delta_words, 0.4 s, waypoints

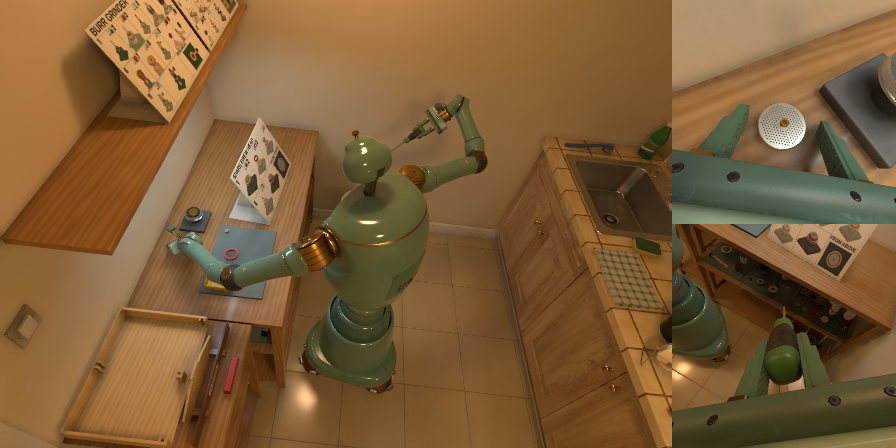R 445 1086 1444, -75 63 -19, -50 -35 80, 29. L -572 1409 1024, -51 66 55, 73 0 68, 74. Camera 2195, 6 77 64, 100 -7 0

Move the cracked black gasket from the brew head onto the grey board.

R right 0 tipaway 0 close 29 L right 1 up 47 away 1 tipaway 0 open 11
